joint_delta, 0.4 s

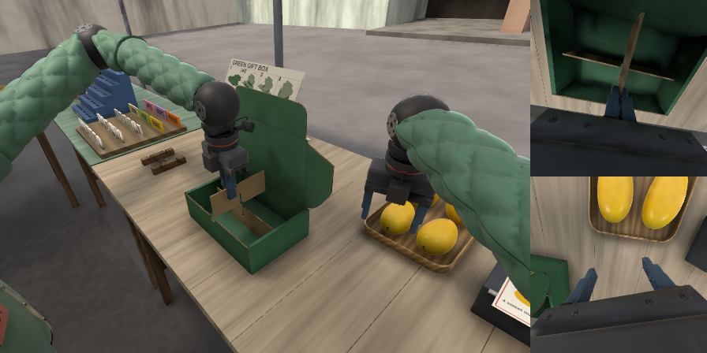R joints 108 55 -101 106 102 -86 28, 761 -286 116, 5 8 -100, 38 -92 -6, 80. L joints 115 32 -102 122 108 -81 86, 586 8 120, 0 0 -100, 0 -100 0, 2. Torso joints 461. Base. Camera 298 -484 513, 53 66 -53, 76 -65 -5

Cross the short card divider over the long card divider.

R484394479350497485603500 L501499500501500500501498 B500500500
